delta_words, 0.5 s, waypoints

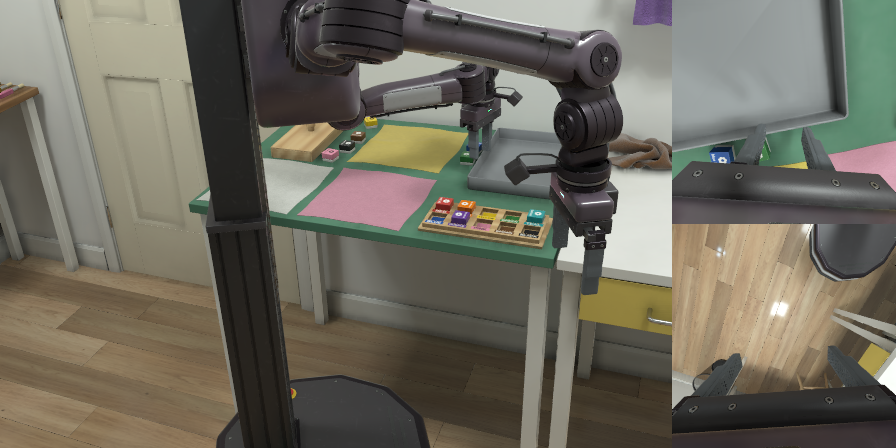R 288 597 920, 0 100 0, -7 0 100, 110. L 295 796 1748, 1 100 0, -65 0 -76, 45. Base. Camera 862, -3 49 87, 100 7 0

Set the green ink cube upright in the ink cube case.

R right 0 tipaway 0 L left 19 down 5 away 66 ccw 18 tipleft 1 B500500500
